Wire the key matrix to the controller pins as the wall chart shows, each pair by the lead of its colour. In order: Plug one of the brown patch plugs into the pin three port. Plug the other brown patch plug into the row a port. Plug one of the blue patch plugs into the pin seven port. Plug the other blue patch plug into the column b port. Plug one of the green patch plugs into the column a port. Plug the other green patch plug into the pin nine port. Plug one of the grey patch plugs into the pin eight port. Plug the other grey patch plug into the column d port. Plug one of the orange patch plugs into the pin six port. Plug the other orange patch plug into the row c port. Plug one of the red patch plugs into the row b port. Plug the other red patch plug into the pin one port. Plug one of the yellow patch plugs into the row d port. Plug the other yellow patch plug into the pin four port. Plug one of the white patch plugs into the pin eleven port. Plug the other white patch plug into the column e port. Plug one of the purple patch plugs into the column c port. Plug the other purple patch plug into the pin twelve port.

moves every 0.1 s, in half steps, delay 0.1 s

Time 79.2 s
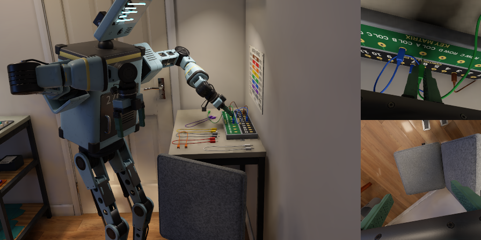C518 R451600528500600500552500586110e381540496 L565642689570571497504500600011e496563748

L500504498
L500508498
L500512500
L500512500
L500512498
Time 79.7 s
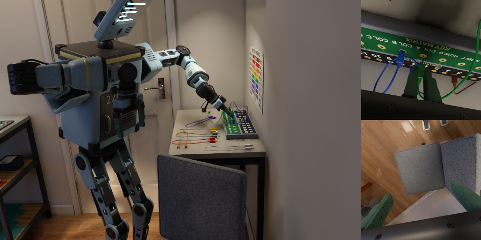C518 R451600528500600500552500585110e381541496 L565644689570571498504500600011e497562747

L500512500
L502510500
L500510500
L500510500
hold
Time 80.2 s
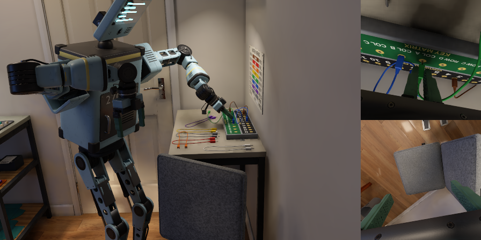C518 R451600528500600500552500586110e381540496 L565646688571571498504499600011e499561745

hold
hold
L500510500
L500518502499500502500
L500524502499500504500
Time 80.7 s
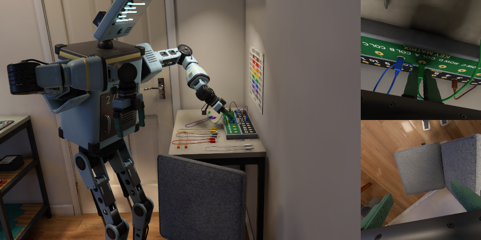C518 R451600528500600500552500586110e381541496 L565647689571571498504499600011e500561744

L500530502500500506500
L500534502500500508500
L500538502501500510500
hold
hold
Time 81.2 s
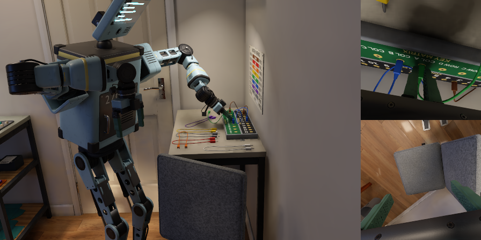C518 R450600528500600500552500586110e381540496 L565649689571570498503499600011e502560742

L501528504499502511500
L501518504498502509500
L500508502500502506500
L500500500500500502500
L502498500
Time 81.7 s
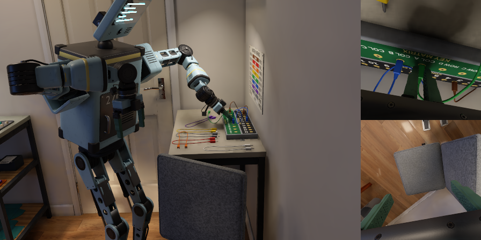C518 R451600528500600500552500585110e381541496 L565649689570571497504500600011e501561744

hold
hold
hold
L500498500500500500511
hold
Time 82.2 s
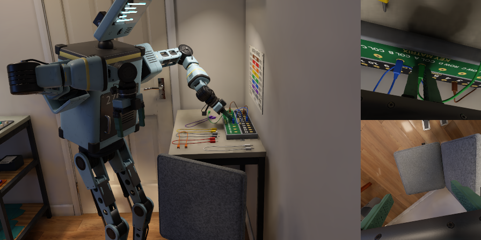C518 R451599528500600500552500585110e381541496 L565649689570571498504500600011e501561744

hold
hold
L496500501
L488484503
L477466506502500500500
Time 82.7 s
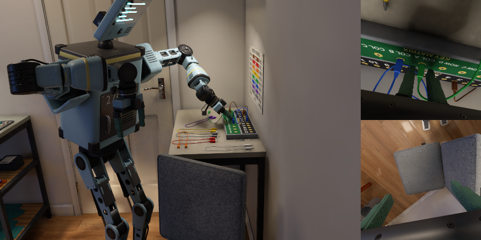C518 R451600528500600500552500585110e381541496 L565648689570571498504500600022e500561744

L466450513513504503500
L458442521527510510500
L457444534541516516500
L460448547555522523500
L465458556563526529500
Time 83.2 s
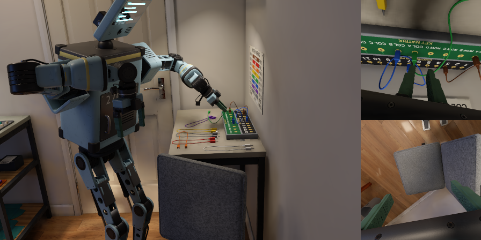C518 R451600528500600500552500586110e381541496 L555635693565576506512482598022e484574755

L469470564562526534500
L472484567559528539500
L474492568558528543500
L478500569555530548500
L480510569550530551500
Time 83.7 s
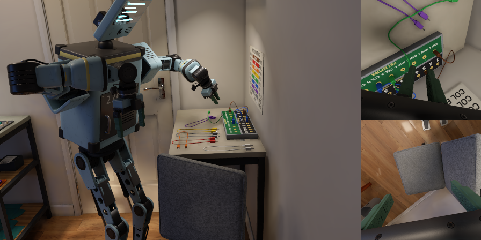C518 R451600528500600500552500585110e381541496 L546627710543583536548445568022e484573756

L478520569547528554500
L478526569543528555500
L480534569538526559500
L480544569534524560500
L483550564527522557500
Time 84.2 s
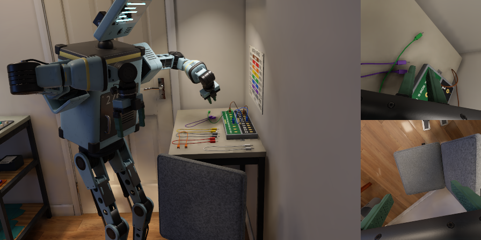C518 R451600528500600500552500585110e381541496 L540633729513578562588463528022e488569753

L485552555521518550500
L488548544513512536500
L494540533507508521500
L496524517502504510500
L500508506
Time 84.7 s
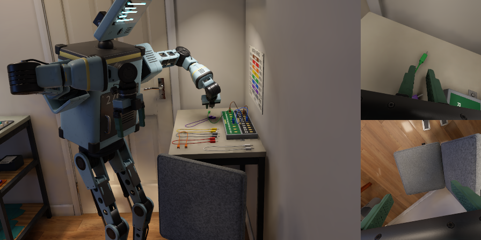C518 R452600528500600500552500586110e381541496 L536646743493567574599498510022e497563747

hold
hold
L501504514500510500500
L502508531500522500500
L501510535500526500500
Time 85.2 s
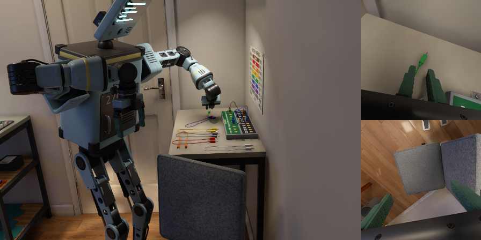C518 R452600528500600500552500585110e381541496 L536647745495567574600500507022e496564748

L503510534500528500500
L503510534500528500500
L503512534502526500500
L503518526502518500500
L502524516500512500500
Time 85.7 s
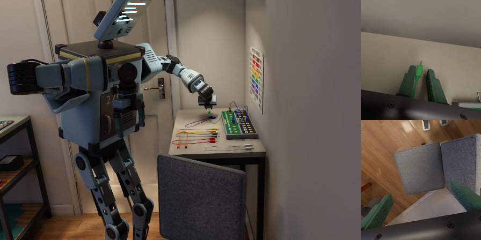C518 R451600528500600500552500585110e381541496 L536650754514567573598500482022e478576758

L501526506
L498524500
L500516500
L500512500
L500508500
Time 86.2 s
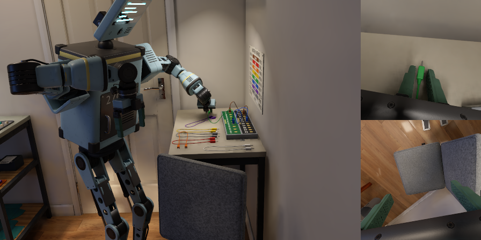C518 R451600528500600500552500585110e381541496 L537656757517567572597500476022e478576758

L500506500
hold
hold
L500502500500500500478
hold
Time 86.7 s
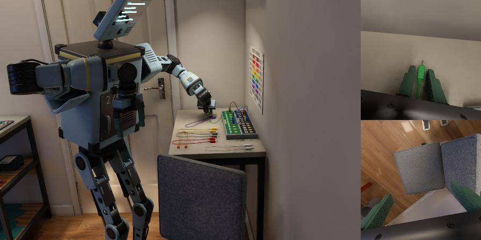C518 R451600528500600500552500586110e381541496 L537657757517567572597500476022e480576758

hold
hold
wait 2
L501482498498500499500
L502458491497498495500
L500438477489490482500
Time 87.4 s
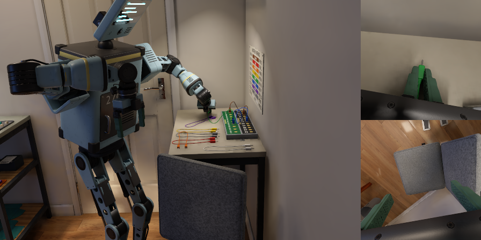C518 R452600528500600500552500585110e381541496 L537656756518567572597500476011e478577758

L505426462480484468500
L510422442473478459500
L518424425470474454500
L526434415466472455500
L531442412463472458500e530504488
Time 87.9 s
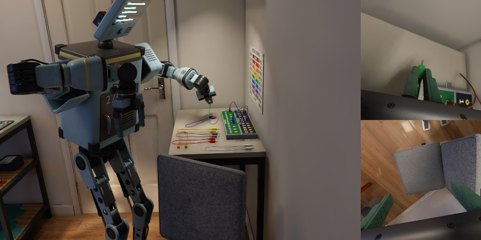C518 R451600528500600500552500585110e381541496 L539636743529573562594467496011e468584761

L536450406461472460500
L539460403460472463500
L543468402458472463500
L547474401456472466500
L548482405457472470500
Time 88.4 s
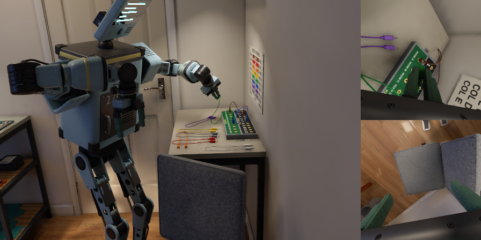C518 R451600528500600500552500585110e381541496 L550624718544579544571440537011e481581756

L548488414458472473500e567374464
L553494414455472476500e563366449
Re500504500 L556504405451472477500e561396433
L560512402449472478500
L562520402446472481500
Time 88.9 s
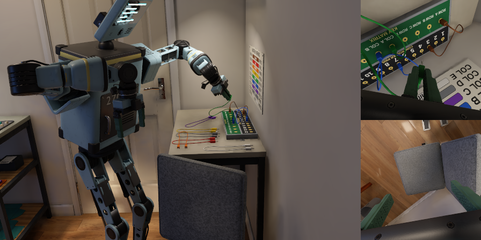C518 R451600528500600500552500585110e381541496 L564621693555579525539448576011e500551743

L562536410445472485500
L563544416443472486500
L553556433450476488500
L536570456459482492500
L519570477474488494500e523526467
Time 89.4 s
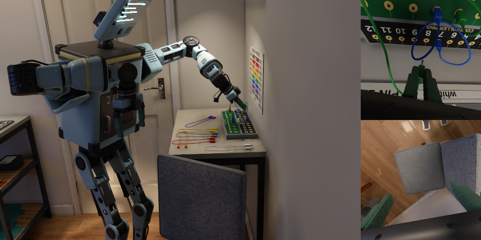C518 R451600528500600500552500585110e381541496 L581630671564577503509489599011e513548726

L506562492e520510464
L501540498e513504476
hold
hold
hold
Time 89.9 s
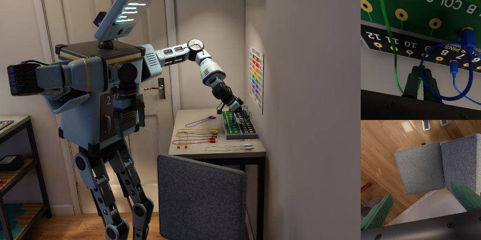C518 R451600528500600500552500585110e381541496 L584643667566575498503500600011e517552719

hold
L500502500
L500506502
L501510504e502496493
L501512504e503492489
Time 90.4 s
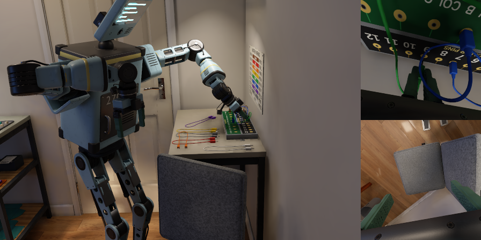C518 R451600528500600500552500585110e381541496 L584644668566575498503500600011e517552719

L500510502e503494489
L498512500e504500491
L498514500
L500512500
L500510500
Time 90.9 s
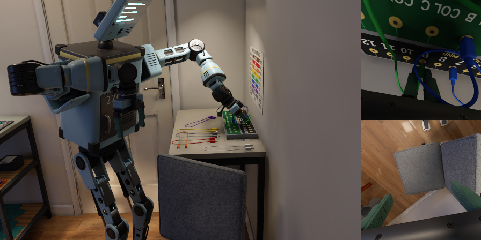C518 R451600528500600500552500585110e381541496 L584647668566575498504500600011e518552716

L500508502
hold
hold
L500512500500500502500
L500520500e506500484
L500524502499500504500e507498480
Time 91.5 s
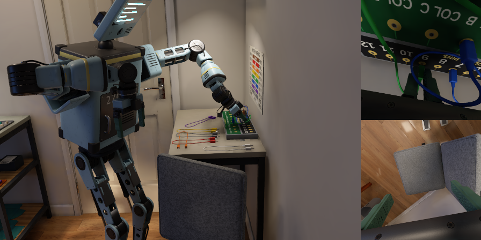C518 R451600528500600500552500586110e381541496 L584648668566575498504500600011e519553716

L500526502e506500482
L499532502500500506500
L499538502
L499540502
L499538502501502510500
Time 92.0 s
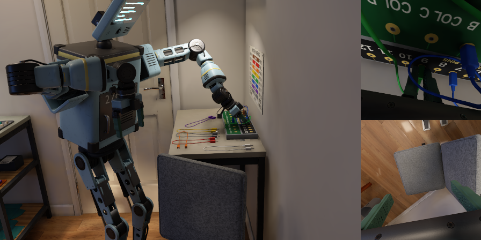C518 R450600528500600500552500586110e381541496 L584649668567574498503500600011e520552713

L499530502500502508500
L500520502500502506500
L500510500501502504500
L500500500
L500498500500500502500
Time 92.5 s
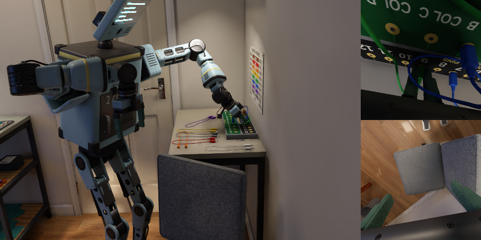C518 R451600528500600500552500585110e381541496 L584649668566575498504500600011e519552713

hold
hold
hold
L500498500500500500511
hold
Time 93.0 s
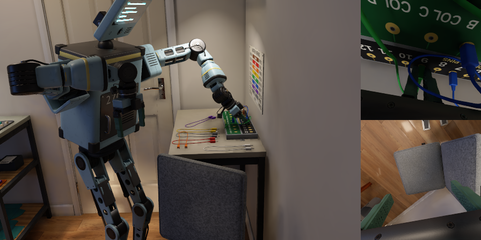C518 R451599528500600500552500585110e381541496 L584649668566575498504500600011e519551713

hold
hold
L498500500
L488484501
L475466500502502500500
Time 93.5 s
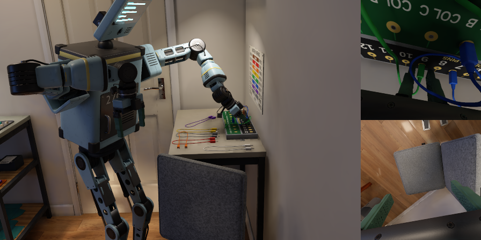C518 R452600528500600500552500585110e381541496 L583648668566575498504499600022e519551713

L465456490514516497500
L455454478526534496500
L450462465538546496500
L446470458546554495500
L446478458550558494500
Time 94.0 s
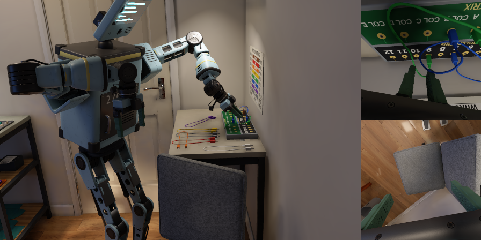C518 R451600528500600500552500586110e381541496 L572636662567574496531477592022e516541715

L447484462552560493500e502474467
L448488466552560493500e502494485
L448494472552558493500e504504493
L447496476551558491500e505506495
L448500480551558491500e505506488
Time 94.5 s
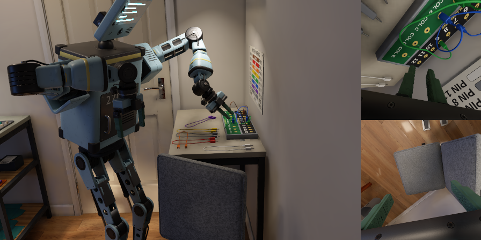C518 R451600528500600500552500585110e381541496 L557632652569573493568439541022e517535707

L449502484551560491500e505506486
L448504490553560491500e505508488
L450506496553558489500e507514494
L451510502553558489500e507516496
L453514510553558489500e507514494
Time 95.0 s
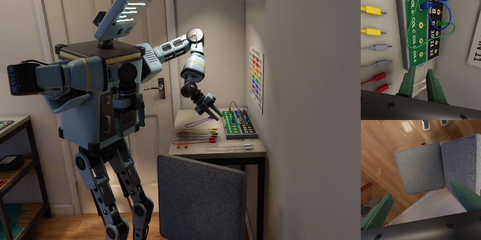C518 R451600528500600500552500585110e381541496 L543633649570571490565431467022e519537704

L456514513553558489500e505518495
L459516517554558486500e506522500
L460520522554556486500e507528504
L464526528554556486500e508526498
L472530530554556486500e508522492
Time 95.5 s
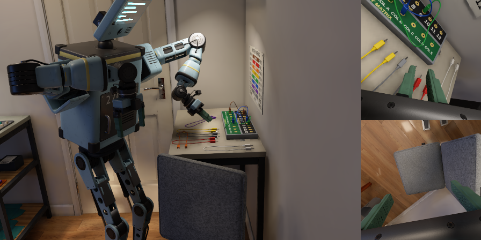C518 R451600528500600500552500586110e381541496 L531638654572569487523459412022e520542704

L480530528550550487500e508522498
L488530526545544489500e505526503
L499530519533532492500e503528512
L507528511519520495500
L507518502510510498500
